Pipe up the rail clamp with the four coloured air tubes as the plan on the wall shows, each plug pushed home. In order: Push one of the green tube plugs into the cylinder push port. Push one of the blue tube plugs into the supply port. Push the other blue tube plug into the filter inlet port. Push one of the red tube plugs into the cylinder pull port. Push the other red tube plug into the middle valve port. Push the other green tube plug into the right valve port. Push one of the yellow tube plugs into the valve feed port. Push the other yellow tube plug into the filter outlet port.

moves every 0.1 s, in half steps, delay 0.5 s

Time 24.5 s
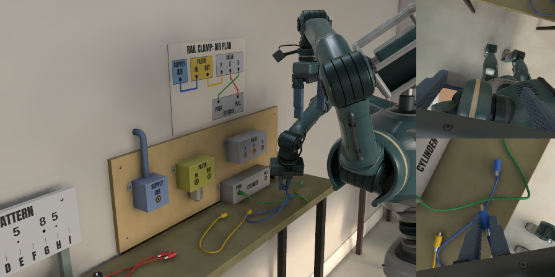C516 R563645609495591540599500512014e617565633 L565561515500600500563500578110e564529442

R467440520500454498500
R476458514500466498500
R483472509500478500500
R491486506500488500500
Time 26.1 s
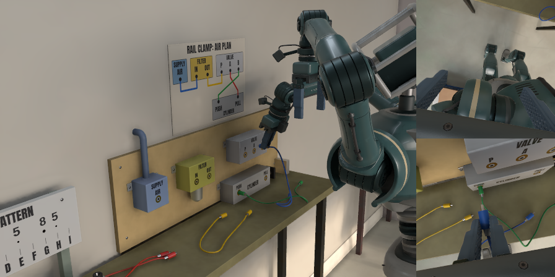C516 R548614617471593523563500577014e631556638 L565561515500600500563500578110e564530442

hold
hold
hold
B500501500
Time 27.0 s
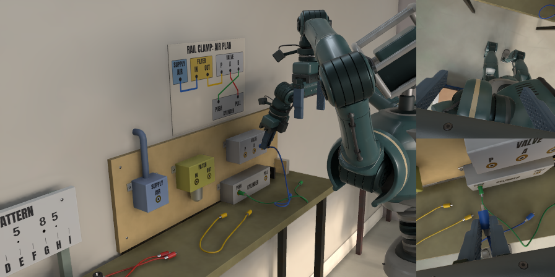C516 R548614617471593523563500577014e631556638 L565561515500600500563500578110e564530442

B500519500
B500522500
B500524500
B500527500
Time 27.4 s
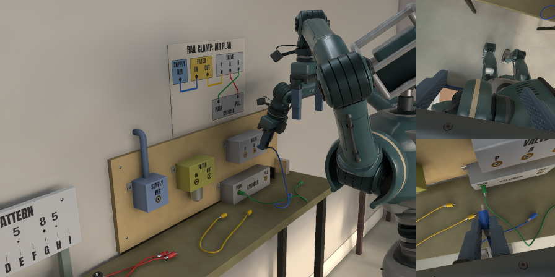C516 R546614613471593523563500577014e629556635 L562561511500600500563500578110e561530439

B500529500
B500531500
B500532500
B500534501
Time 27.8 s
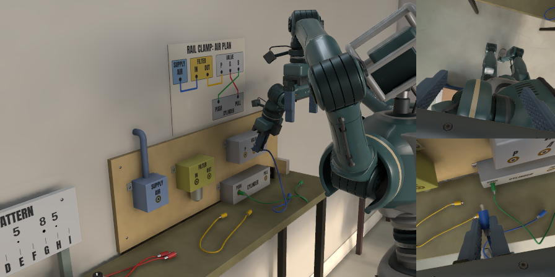C516 R540614606471593523563500577014e623556628 L556561504500600500563500578110e555530432

B500536501
B500537500
B500537500
B500538500
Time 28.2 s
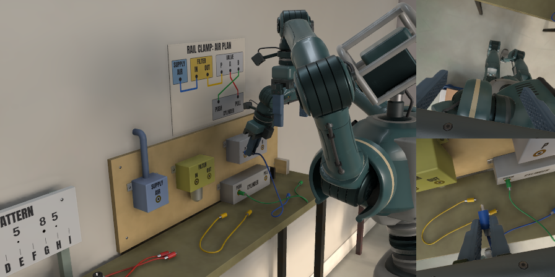C516 R531614596471593523563500577014e614556617 L547561494500600500563500578110e547530421

B500539500
B500539500
B500539500
B500539500
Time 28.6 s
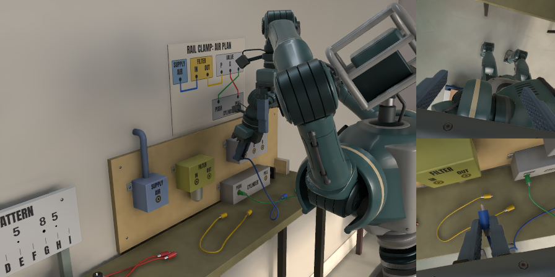C516 R521614583471593523563500578014e604556605 L537561481500600500563500578110e537530409

B500538500
B500537501
B500536501
B500534500
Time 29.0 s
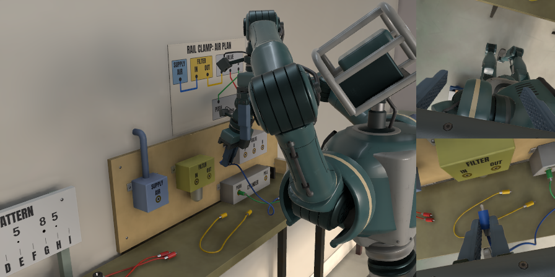C516 R510614570471593523563500578014e593556591 L526561467500600500563500578110e526530395

B500533500
B500531500
B500529500
B500527500
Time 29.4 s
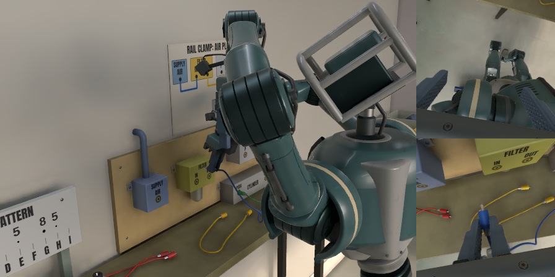C516 R499614557471593523563500578014e582556578 L516561455500600500563500578110e515530382

B500525500
B500522500
B500519500
B500517500
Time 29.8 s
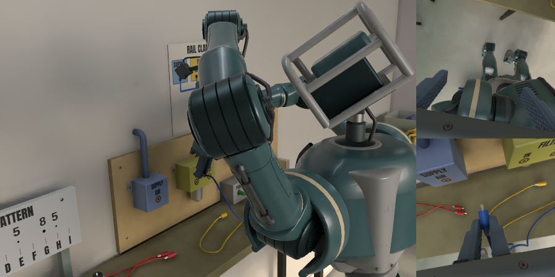C516 R490614546471593523563500578014e573556568 L507561444500600500563500578110e507530372

B500514500
B500511500
B500508500
B500505500
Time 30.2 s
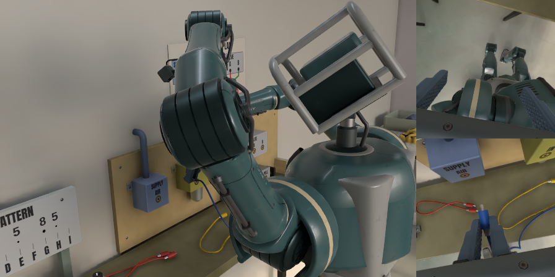C516 R484614538471593523563500578014e567556560 L501561436500600500563500578110e500530364

hold
hold
R498502502
R490516504
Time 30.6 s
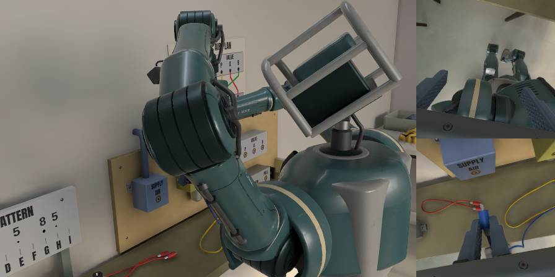C516 R481614534471593523563500578014e564556556 L498561432500600500563500578110e497530360

R481534507
R471552511
R466560514
R468558513
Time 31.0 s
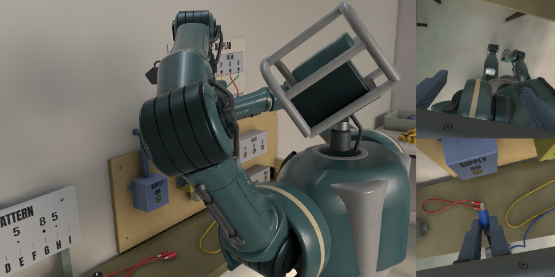C516 R481614534471593523563500578014e564556556 L498561432500600500563500578110e497530360

R474546512
R481532509
R487524504
R492512503
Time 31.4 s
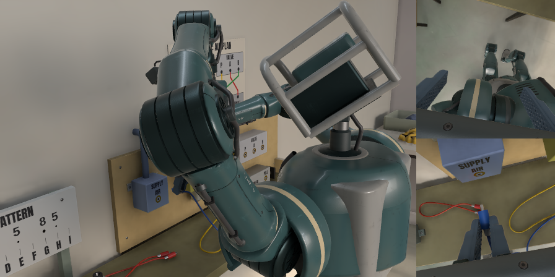C516 R475624536471593523563500578014e558562555 L497561432500600500563500578110e497530360

hold
hold
hold
R499500504502502500500
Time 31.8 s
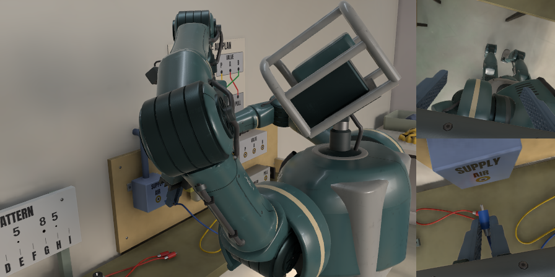C516 R470632538471593523563500578014e554566555 L497561432500600500563500578110e497530360

R496500513
R491500522
R488502526500500502500
R486500525
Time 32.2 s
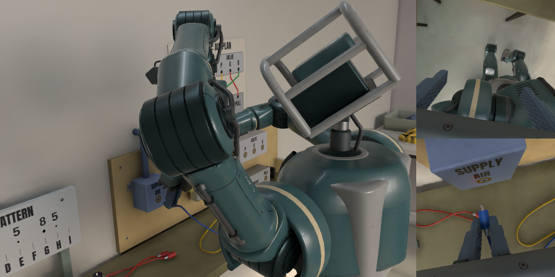C516 R470633538471593524563500578014e554567555 L497561432500600500563500578110e497530360

R483500521
R484500515
R487500510
hold
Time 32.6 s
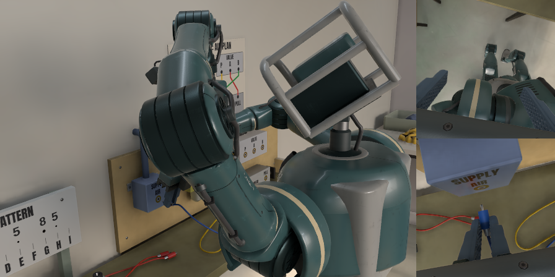C516 R468633543470592525564500577014e554568555 L497561432500600500563500578110e497530360

hold
hold
R496498503502500502500
R495498505
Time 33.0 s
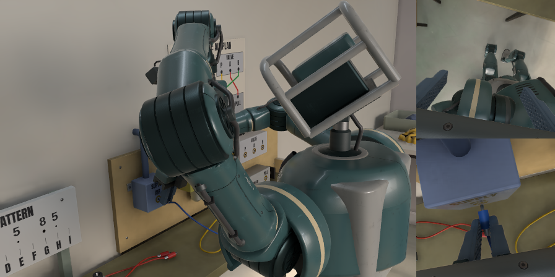C516 R465633546470592525564500577014e553569554 L497561432500600500563500578110e497530360

R491498508503500504500
R486498512
R483498517
R479498520503502504500
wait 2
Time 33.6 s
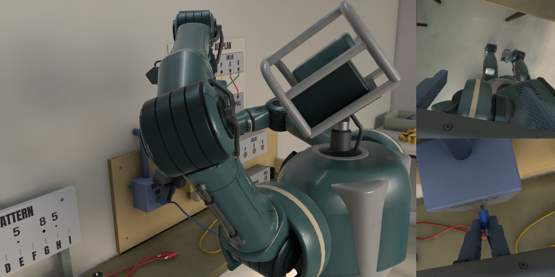C516 R465633546470592525564500577014e552569554 L498561432500600500563500578110e497530360

R483500519505500507500
hold
hold
R479498520
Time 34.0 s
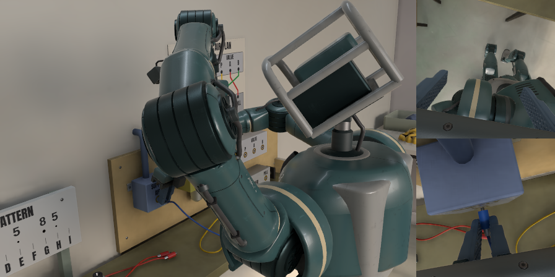C516 R464633547471592525564499577014e551570553 L498560431500600500563500578110e497530360

R477498522505500507500
R477498522
R479498522
hold
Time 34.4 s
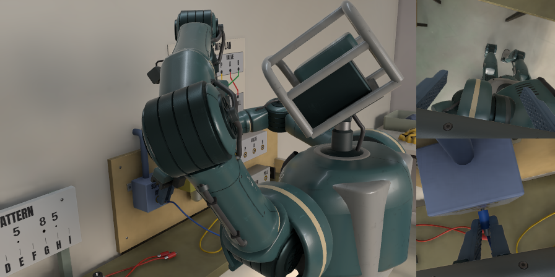C516 R464633547470592525564499577014e551570553 L498560431500600500563500578110e497530360

hold
R488498512503502504500
R495498507500502502500
R500498502
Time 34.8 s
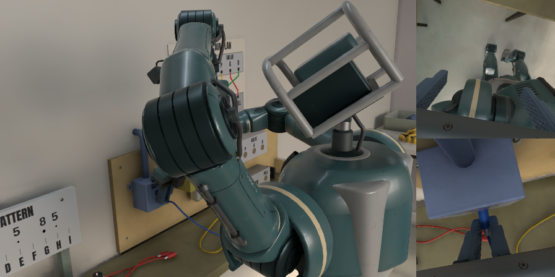C516 R463633547470592525564499577014e551570553 L498560431500600500563500578110e497530360

R504498497500500500500
hold
hold
hold
R502498498500500500517
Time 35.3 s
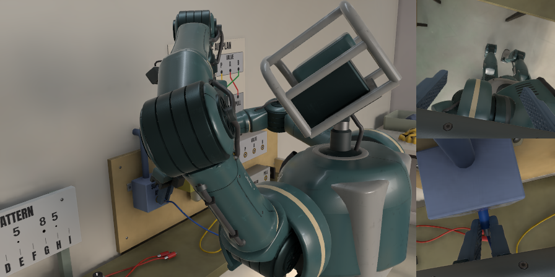C516 R463633547470592525564500577014e551569554 L497561432500600500563500578110e497530360

R502498500
hold
hold
R500502500
hold
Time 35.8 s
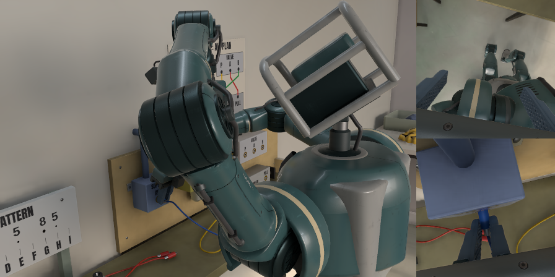C516 R463633547470592525564499577014e551569554 L497561432500600500563500578110e497530360

hold
hold
R509480490
R522460484500504500500e516466499
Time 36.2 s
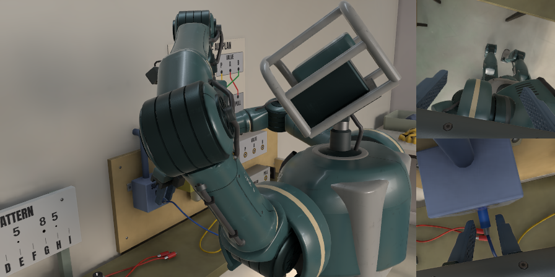C516 R464633547470592525564500577031e552569554 L497561432500600500563500578110e497530360

R535462492498524500500e518464499
R546478507498544498500
R557504525498556498500
R566524544498560500500
R576536554498556500500
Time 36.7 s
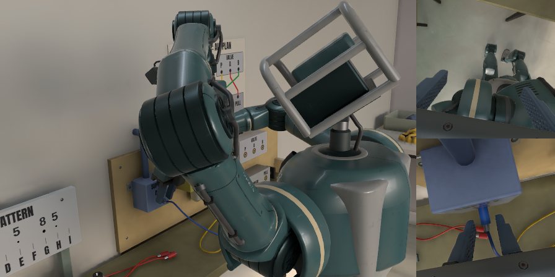C516 R466628546470592526565500576031e553566554 L497561432500600500563500578110e497530360

R581538558498552498500
R584540557498548498500
R584540557500546500500
R582540557500548500500
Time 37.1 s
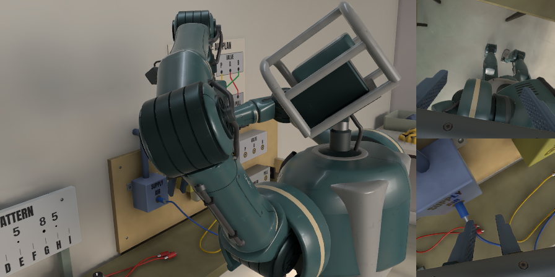C516 R478628551482592534589500546031e558563556 L497561432500600500563500578110e497530360

R580540556498550500500e546514519
R580544556498552500500e543516517
R580546554498556500500e541520515
R577546548498558500500
